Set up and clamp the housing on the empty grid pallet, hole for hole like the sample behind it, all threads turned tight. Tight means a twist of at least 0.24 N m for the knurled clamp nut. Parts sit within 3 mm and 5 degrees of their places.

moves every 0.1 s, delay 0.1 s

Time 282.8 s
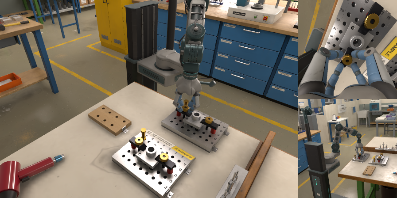C537 R544652438500600500424500435040t500470657i530500657m500530657r470500657e554552501

R500500500500439500500
R500500500500440500500
R500500500500440500500m500501500
R500499500500439500500
R500500500500439500500
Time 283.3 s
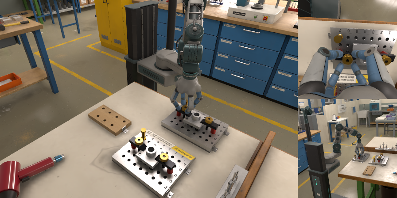C537 R543652438500600499536499407041t500470657i531500657m500530657r470500657e551551501

R500500500500439500500
R500500500500439501500
R501500500500439501500
R500500500500440500500
R500501500500440500500
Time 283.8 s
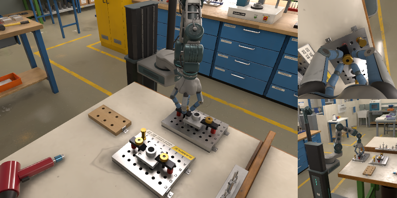C537 R543652438500600500600500492042t500470657i531500657m500530657r470500657e547550500

R500501500500439500500e494500499
R500501500500439500500
R500501500500439500500
R499501500500443500500
R500501500500464500500
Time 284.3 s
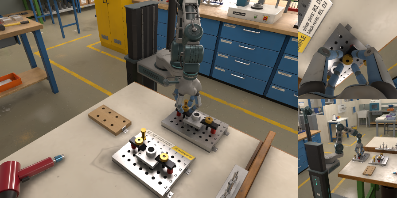C537 R543653438500600500551500586042t500470657i531500657m500530657r470500657e542550500

hold
hold
hold
R500500500500502500500t500504500i495500500m500496500r504500500
R500500500500504500500
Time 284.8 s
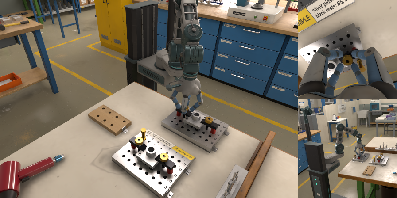C537 R543653438500600500532500595042t500470657i531500657m500530657r470500657e542550500

R500500500500507500500t500504500i495500500r504500500
R500499500499510500500t500504500i495500500m500496500r504500500
R500499501499517500500t500504500i496500500m500496500r504500500
R500500501500526500500m500496500
R500500500501540500500t500502499i494500498m500496498r505500498
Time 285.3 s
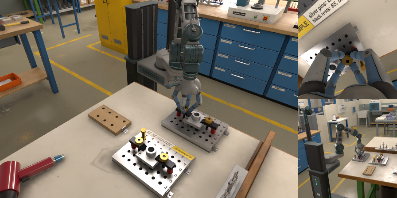C537 R543653439500600499552501585030t500476657i524500658m500525657r476500657e543550500

R500500500500553500500t500509495i484500492m500486493r515500492
R500500500500559500500t500515492i475500486m500477487r524500487
R500500500500560500500i477500487m500479489r522500488
R500499500500560500500t500514493i476500486m500478488r523500487
R500499500500560500500t500515492i474500485m500476487r525500486
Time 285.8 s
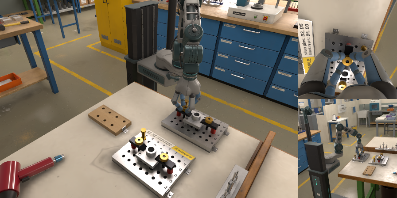C537 R543653439500600500600500504025t500478656i522500657m500522656r478500656e547550500

R500499500500561500500r526500485
R500499500500561500500m500475486
R500499500500560500500t500516492i473500484
R500499500500560500500
R500499500500561500500
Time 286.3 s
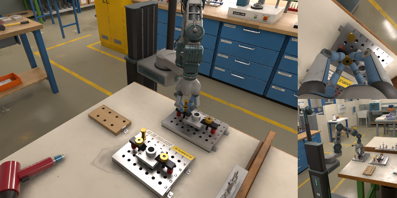C537 R543653439500600500548500412025t500478656i522500657m500522656r478500656e551551500

R500499500500561500500
R500499500500560500500
R500499500500560500500
R500499500499560500500
R500499500499560500500
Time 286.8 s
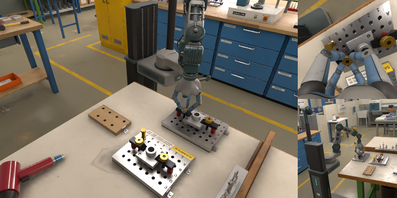C537 R543654439500600500442500418025t500478656i522500657m500522656r478500656e554552500

R500499500500560499500
R500499500500561499500
R500499500500561500500
R500499500500560500500
R500499500500560500500
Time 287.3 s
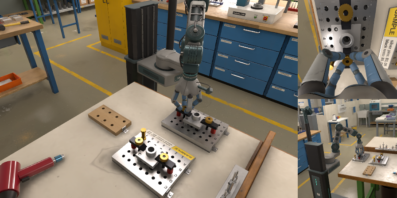C537 R543654439500600500401500516025t500478656i522500657m500522656r478500656e555553500

R500499500500561500500
R500499500500561500500
R500499500499556500500
R500499500499535500500
R500499500500513500500
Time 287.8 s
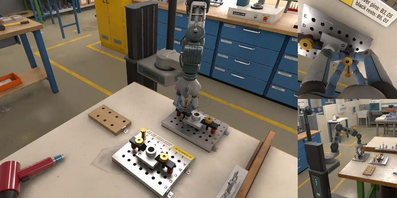C537 R543654439500600500464500593025t500478656i522500657m500522656r478500656e556553500

hold
R500499500500500500500
hold
Rt500512495i479500489m500481490r521500489
R500499500500498500500t500504498i493500497m500493497r507500497
R500499500500494500500t500499500i501500500m500501500r499500500
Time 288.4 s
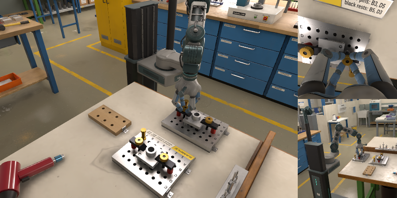C537 R543654439500600500468500595026t500478656i522500657m500523656r478500656e556553500

R500498500500485500500t500497500i503500500m500503500r497500500
R500497501500473500500t500496500i504500500m500504500r496500500
R500498501500458500500
R500498500500446500500
R500499500500441500500t500499500i503500500m500502500r498500500
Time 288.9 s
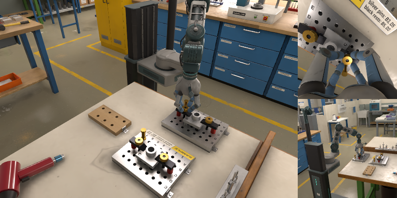C537 R543653439500600500420500560035t500473656i526500657m500527656r473500656e556552501

R500500500500439500500t500498501i503500500m500502501r497500501
R500500500500439500500t500497501i503500500m500503501
R500500500500439500500
R500500500500439500500e500500500
R500500500500439500500r499500500
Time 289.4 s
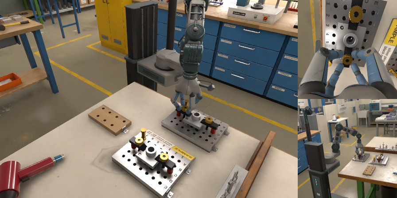C537 R543653439500600500411500454040t500471657i530500657m500530657r471500657e554552501

R500500500500439500500t500499500
R499500500500439501500
R500500500500440501500
R501499500500440500500
R500500500500439500500
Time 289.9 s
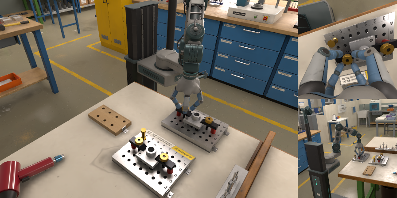C537 R544652439500600500503500400041t500470657i530500657m500530657r470500657e553551501

R499500500500439500500
R500500500500439500500
R500500500500439500500
R500500500500439501500
R500500500500440501500
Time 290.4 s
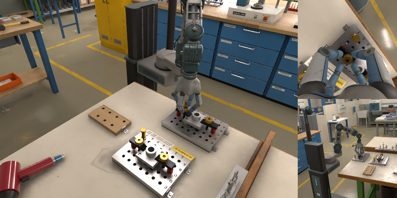C537 R543653439500600499591500459041t500470657i530500657m500530657r470500657e549550501

R500500500500440500500
R500501500500439500500
R500501500500439500500
R500501500500439501500
R500501500500439500500e494500499
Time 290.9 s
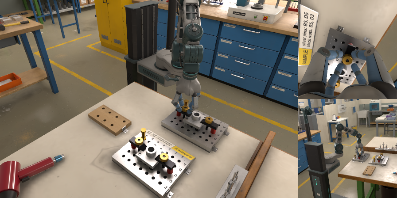C537 R543653439500600500577500564041t500470657i530500657m500530657r470500657e544550500

R500501500500444500500
R500501500500465500500
R499500500500487500500
hold
hold
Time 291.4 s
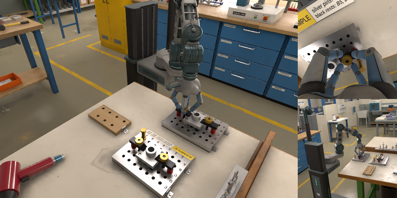C537 R543653439500600500532500595041t500470657i530500657m500530657r470500657e542550500

R501500500500502500500t500504500i496500500m500496500r505500500
R501500500500504500500
R501500500500507500500m500496500
R500500500500510500500t500504500i496500500m500496500r505500500
R500500500500517500500t500504500i496500500m500496500
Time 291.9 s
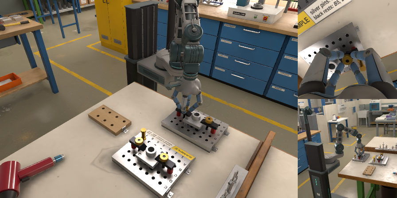C537 R544653439500600500541500591033t500474657i526500657m500526657r475500657e543550500

R500500500500526500500m500496500
R500500500500539500500t500506497i490500495m500490495r511500495
R500500500500550500500t500513493i478500488m500479488r522500488
R500500500500556500500t500516491i474500485m500475485r526500484
R500500500500557500500t500514493i477500487m500477487r524500486
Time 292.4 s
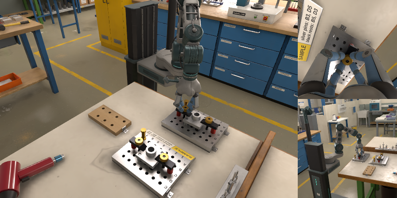C537 R543654439500600500592500538025t500478656i522500656m500522656r478500656e546550500

R500499500500557500500t500515492i475500486m500475486r526500485
R500499500500557500500t500516491i473500484m500474484r527500483
R500499501500558500500m500473484r528500483
R501499501500558500500t500517491i472500483
R501499500500557500500i471500483m500472483r529500482
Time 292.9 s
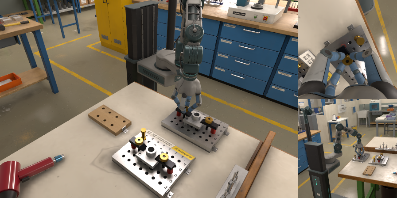C537 R543654438500600500579500438025t500478655i522500656m500522656r479500656e550551500

R501499500500557500500r530500482
R501499501500557500500
R501499501500557500500
R501499500500557500500
R501499500500557499500
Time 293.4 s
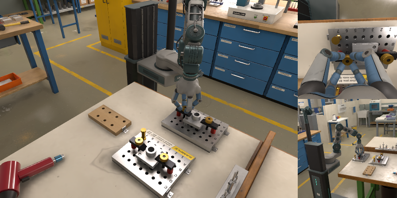C537 R543654439499600500485500401025t500478655i522500656m500522656r479500656e553551500

R501499500500557499500
R501500500500557500500
R501500500500557500500
R501499500500556500500
R501500500500548500500
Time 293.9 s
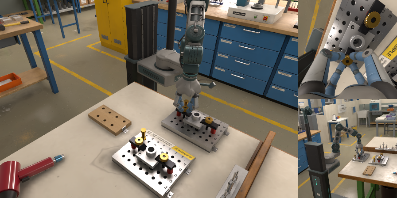C537 R543654439500600500407500463025t500478655i522500656m500522656r479500656e555552500

R501500500499537500500
R501499500499521500500
hold
hold
hold
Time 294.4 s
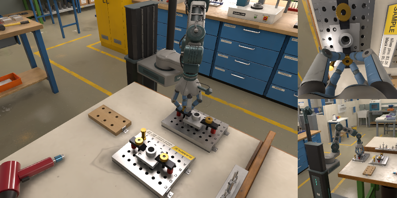C537 R543654439499600500400499498025t500478655i522500656m500522656r479500656e555552500

R501500500500507499500
R501500500500516499500
R501499500500519500500
R501499500500519500500i470500482m500471482r530500481
R501500500500520500500
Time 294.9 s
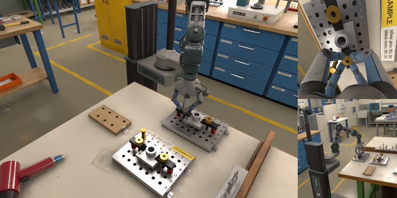C537 R543654439500600500403500522025t500478655i522500656m500522656r479500656e556553500

R501499500500519500500
R501499500500512500500
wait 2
Rt500513494i477500487m500478488r523500487
R501498500t500504498i492500496m500492496r508500496
Rt500499500i501500500m500501500r499500500
R501497500t500497500i503500500m500503500r497500500
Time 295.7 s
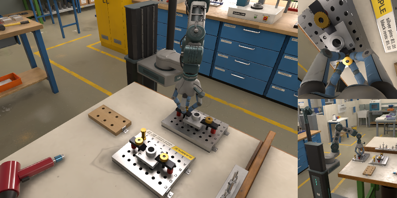C537 R543654439500600500408500539026t500477656i523500656m500523656r478500656e556553500

R500496500t500496500i504500500m500504500r496500500
R500496500
R500490500t500499500
R500482500t500498500i502500500m500503500r496500500
R500470500t500497502i503500501m500503501r496500501
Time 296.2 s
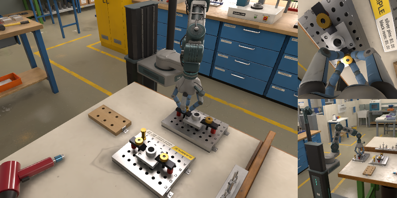C537 R544650439500600500408500539035t500473656i527500656m500527656r474500657e556552502

R499460502i503500501m500503501r496500501
R497454510t500497502
R494455519t500499500m500502500
R491465530t500499500
R489479536i501500500m500501500
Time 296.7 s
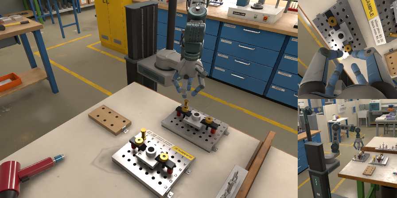C537 R542629444500600499408500539042t500470658i530500657m500530657r470500657e558550516

R491491532
R494497522
R497500511
hold
hold
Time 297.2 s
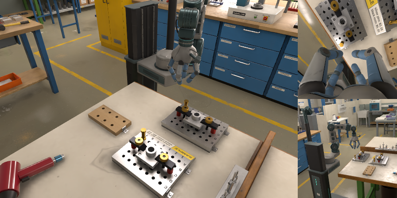C537 R538625456500600500408500539043t500469657i531500657m500531657r470500657e561550524

R500500500
hold
hold
hold
hold
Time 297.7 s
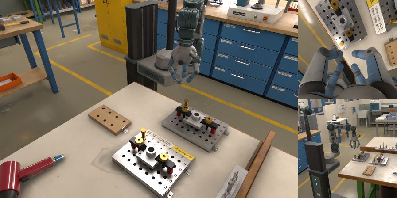C537 R538625456500600500408500539043t500469657i531500657m500531657r470500657e561550524

hold
hold
hold
hold
hold
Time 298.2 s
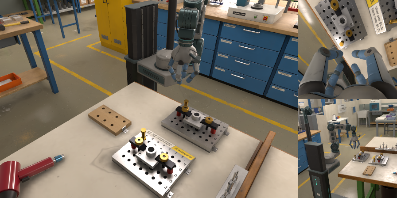C537 R538625456500600500408500539043t500469657i531500657m500531657r470500657e561550524

done
